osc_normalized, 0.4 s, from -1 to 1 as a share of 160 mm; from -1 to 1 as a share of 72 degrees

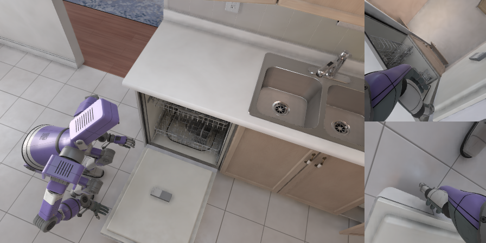R 292 -220 181, 94 -14 -32, -28 27 -92, 0, tips 64 95 80, 23 81 105, 5 84 111, -13 79 106. L 291 286 251, 66 9 -75, -75 -6 -66, 36, tips 15 -22 124, 21 -72 125, 5 -72 125, -13 -73 122. Camera 825 -554 2114, -9 53 -84, 97 24 4

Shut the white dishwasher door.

[-0.009, -0.003, -0.401, -0.004, 0.002, 0.001, 1.00, 0.000, 0.000, 0.000, 0.000, 0.000, 0.000, 0.000, 0.000, 0.000, 0.000, 0.000, 0.000, 0.000, 0.000, 0.000, 0.000, 0.000, 0.000, 0.26, 0.000, 0.000, 0.000, 0.000, 0.000, 0.000, 0.000, 0.000, 0.000, 0.000, 0.000, 0.000]
